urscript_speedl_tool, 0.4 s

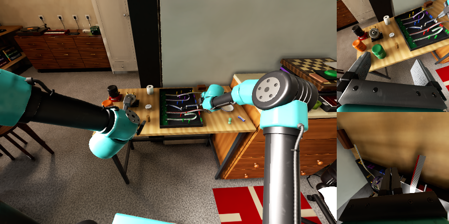R 231 617 727, -10 83 55, 13 56 -82, 2. L -154 434 409, 10 46 88, 89 36 -29, 94. Camera 1505, 0 69 72, 100 0 0

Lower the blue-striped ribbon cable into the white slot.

speedl(in_tool([-0.005, 0.006, 0.000, 0.06, -0.06, -0.05]), a=5) # right
rq_move(255) # right
speedl(in_tool([0.000, 0.000, 0.000, 0.00, 0.00, 0.00]), a=5) # left
rq_move(0) # left
